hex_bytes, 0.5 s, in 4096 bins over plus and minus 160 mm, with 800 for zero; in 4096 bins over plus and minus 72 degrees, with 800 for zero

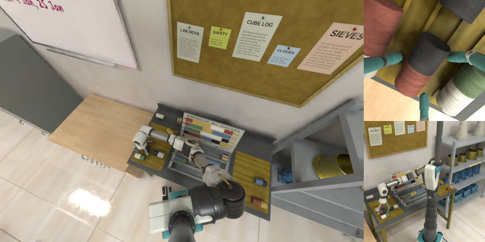R -341 1166 399, -16 98 6, -35 0 -94, 75, tips 0 -44 200, 38 22 200, -39 22 199. Base. Head -10 59. Camera 1191, 0 86 51, 100 0 0

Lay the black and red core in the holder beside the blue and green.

800800800800800800BC98008A67FB74F79D7F58A77A27FD800800800800800
